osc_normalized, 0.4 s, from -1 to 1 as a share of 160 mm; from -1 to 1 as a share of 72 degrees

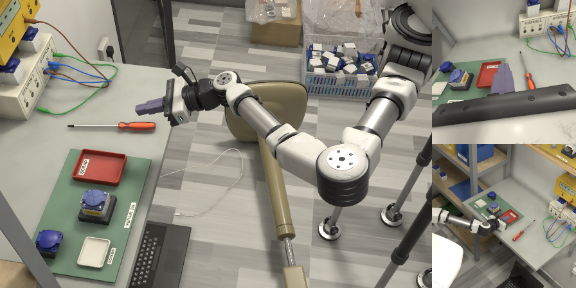R 820 -164 157, 90 -29 -34, -30 -95 2, 0. Base. Camera 883 662 1066, -18 -59 -79, -96 29 0

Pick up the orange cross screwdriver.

[-0.028, -0.018, -0.024, -0.004, -0.013, 0.000, 0.27, 0.000, 0.000, 0.000]
